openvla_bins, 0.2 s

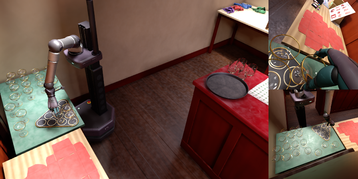R -650 185 1820, -1 75 66, 33 62 -71, 79, tips 14 14 128, 24 108 122, 5 109 124, -10 42 56, -22 41 51. Base. Camera 1483, 0 -75 -66

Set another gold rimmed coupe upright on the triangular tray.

129 128 128 128 127 127 170 128 128 128 128 128 128 128 128 128 128 128 128 128 128 128 128 128 128
